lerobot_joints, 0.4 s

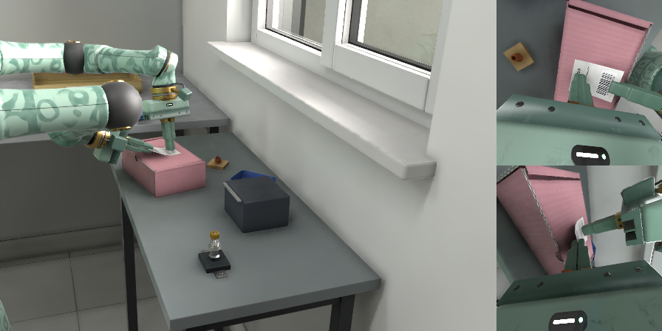R joints 105 -8 -114 104 56 -111 62, 528 118 849, 89 18 -41, 40 9 91, 0. L joints 96 34 -80 89 118 -101 6, 591 136 844, 4 -21 -98, -98 -21 0, 0. Torso joints 190. Base. Camera 286 -1179 1345, 34 86 -38, 93 -36 4
{"right_j1.pos": 104.7, "right_j2.pos": -7.7, "right_j3.pos": -114.0, "right_j4.pos": 104.4, "right_j5.pos": 55.6, "right_j6.pos": -111.1, "right_j7.pos": 61.6, "right_grip.pos": 0, "left_j1.pos": 96.3, "left_j2.pos": 34.1, "left_j3.pos": -79.6, "left_j4.pos": 88.6, "left_j5.pos": 118.4, "left_j6.pos": -100.7, "left_j7.pos": 6.5, "left_grip.pos": 0, "t1.pos": 189.6, "forward.pos": 0.0, "left.pos": 0.0, "turn_left.pos": 0.0}

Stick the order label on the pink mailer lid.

{"right_j1.pos": 105.1, "right_j2.pos": -7.4, "right_j3.pos": -113.3, "right_j4.pos": 104.8, "right_j5.pos": 56.5, "right_j6.pos": -111.0, "right_j7.pos": 61.1, "right_grip.pos": 13, "left_j1.pos": 96.0, "left_j2.pos": 34.0, "left_j3.pos": -79.6, "left_j4.pos": 88.4, "left_j5.pos": 118.0, "left_j6.pos": -100.5, "left_j7.pos": 6.2, "left_grip.pos": 0, "t1.pos": 189.2, "forward.pos": 0.0, "left.pos": 0.1, "turn_left.pos": 0.0}
